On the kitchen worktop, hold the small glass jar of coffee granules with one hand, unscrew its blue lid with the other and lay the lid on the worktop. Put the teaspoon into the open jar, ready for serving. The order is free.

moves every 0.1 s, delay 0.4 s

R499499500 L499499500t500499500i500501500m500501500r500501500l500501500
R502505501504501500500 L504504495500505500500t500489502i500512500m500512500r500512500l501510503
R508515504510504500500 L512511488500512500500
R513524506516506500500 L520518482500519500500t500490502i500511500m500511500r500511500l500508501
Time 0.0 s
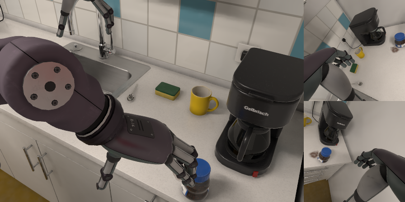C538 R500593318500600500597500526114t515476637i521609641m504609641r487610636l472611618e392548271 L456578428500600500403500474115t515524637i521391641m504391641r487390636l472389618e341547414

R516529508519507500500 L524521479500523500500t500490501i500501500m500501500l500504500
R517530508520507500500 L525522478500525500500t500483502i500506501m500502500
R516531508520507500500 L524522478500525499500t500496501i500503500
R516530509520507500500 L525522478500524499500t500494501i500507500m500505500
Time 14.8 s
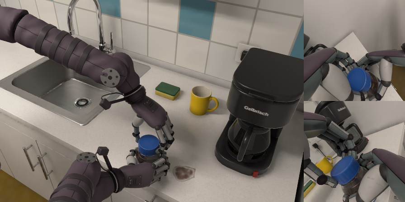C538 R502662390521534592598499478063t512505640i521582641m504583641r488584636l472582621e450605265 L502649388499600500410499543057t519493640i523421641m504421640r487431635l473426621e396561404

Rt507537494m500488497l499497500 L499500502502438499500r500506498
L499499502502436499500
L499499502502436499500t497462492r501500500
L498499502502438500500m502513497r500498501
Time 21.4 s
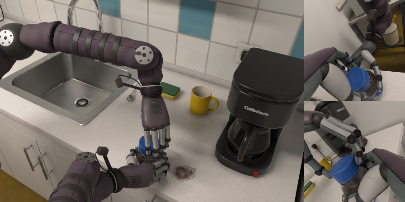C538 R502662390522534591597500477063t514505640i521582641m504582641r488583636l472581620e450605265 L502649389500600500484500599065t516495640i521415640m504415641r487425636l473421621e411581416

Lt502467494i499520497m500511497
Lt502464492i499521496m501512497
Rt502536494l501499500 L499498500500492500500t502464492i499523496m501513498r501506499l500501500
L499498500500479500500m501514498e486481498
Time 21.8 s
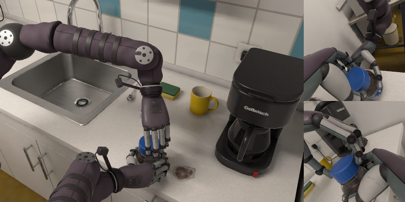C538 R502662390522534591597500477063t514505640i521582641m504582641r488583636l472581620e450605265 L502649389500600500484500599062t516492640i521416640m504416641r487423636l473422621e411581416

L499497499500463500500
L499497499500448499500i499523496r500499500
L499497500500441499500
L498496500500439499500
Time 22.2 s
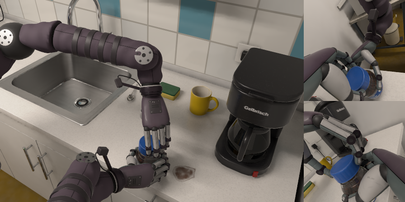C538 R502662390522534591597500477063t515505640i521582641m504582641r488583636l472581620e450605265 L502649389500600500480500598058t515489639i521416640m504416640r487423636l473418621e410581416

Rt502536494l499498500 L499496501500441499500t503464492m500513497r500502499
L499496501500445498500
L500496501500448498500
L500497501500449498500
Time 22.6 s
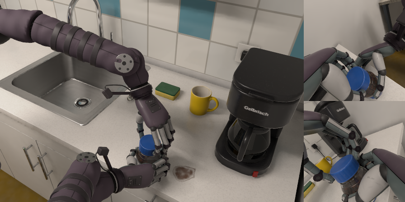C538 R502662390522534591597500477063t515505640i521582641m504582641r488583636l473581620e450605265 L502649388499600501431499572058t515489640i522417640m504417641r488423636l473419621e401568412

L500497501500448498500
L500496502501445498500
L500496503502440499500e507531393
Rt504537494m500489497 L500495503502436499500e513547399
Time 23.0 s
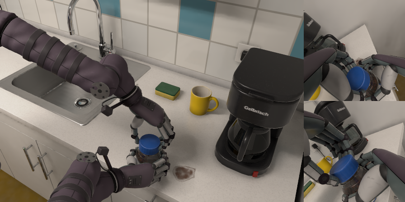C538 R502662390522534591597500477063t514505640i521582641m504582641r488583636l472582620e450605266 L502649388498600500402498518058t516489640i522417641m504417641r487424635l473419621e393558395

L500495503502433499500e521557417
L500496502502434499500e527559442
L499497502503450499500e524545467
hold
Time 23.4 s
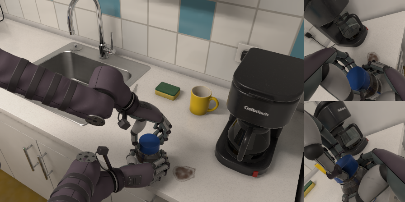C538 R502662391521534591597499478063t514504640i521582641m504582641r488583636l472582620e450605266 L502648388498600498414498449058t517489640i522417641m504417641r488424635l473419621e393563357

hold
L497502504500496501500
L497503504
hold
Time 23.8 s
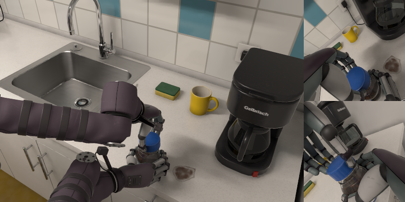C538 R502662390521534591597500477063t515504640i521582641m504582640r488582636l472581620e450605266 L502646388501600499456500410058t517490640i522417641m504417641r487425635l473419621e399576343

hold
hold
L497493505
L496483508500501501500
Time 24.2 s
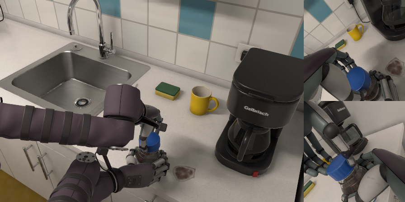C538 R502662390521534591597500477063t515504640i521582641m504582640r488582636l472581620e450605266 L502646388501600500461500408058t517490640i522417641m504417641r487425635l473419621e400578341

L494476517500506501500
L492476527500512501500
Rr500494499l501499500 L491484537500517501500
L491491540500521501500
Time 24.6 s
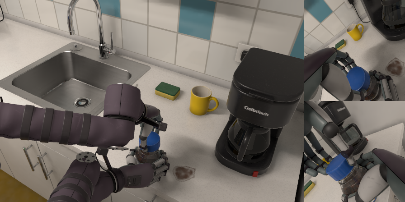C538 R502662390521534591597500477063t515504640i521582641m504582640r488582636l472581620e450605266 L502645388501600500461500408058t517490640i522417641m504417641r488425635l473419621e400578342

L490497543500523501500
L490500543500524500500t500464491m501512498
L490505542500524500500
L490511540500524499500
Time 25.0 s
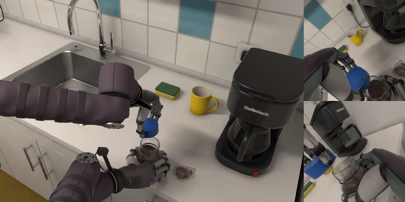C538 R502662390522534591597500477063t516505640i521582641m504582640r488582636l472581620e450605265 L501638396501600500449500414058t517490640i521417641m504417641r487425635l473419621e397572347

Rt500537494 L491518536500524499500
L492525533500524499500
L493529531500524500500
L493532529500524500500
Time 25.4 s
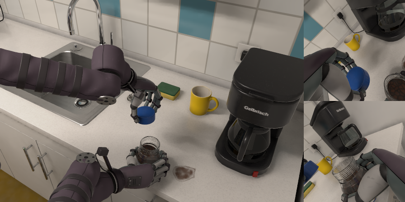C538 R502662390522534592597500477063t516505640i521582641m504582640r487582636l472581620e450605265 L498639410500600500428500431058t515489640i522417641m504417641r487424635l473419621e394563359

L493533527500523500500
L494534523500523499500
L495534518499522499500
L497533512499520499500
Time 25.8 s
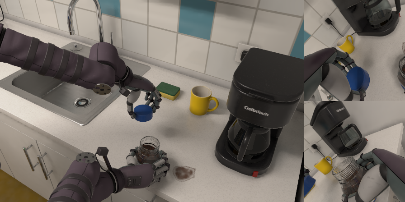C538 R502662390522534592597500477063t515505640i520582641m504582640r487582636l472581620e450605265 L496647421499600500411500454058t515489640i522417641m504417641r487424635l473419621e393558375

L498529507499515499500
L498525503
L498520501
L499516500
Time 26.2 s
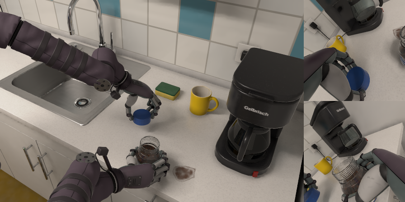C538 R502662390522534591597500477063t515505640i520582641m504582640r487582636l472581620e450605265 L494659429499600501402500478058t515489640i522417641m504417641r487424635l473419621e393558394

L499513500t503464491i498523495r501502500
L499510500
hold
hold
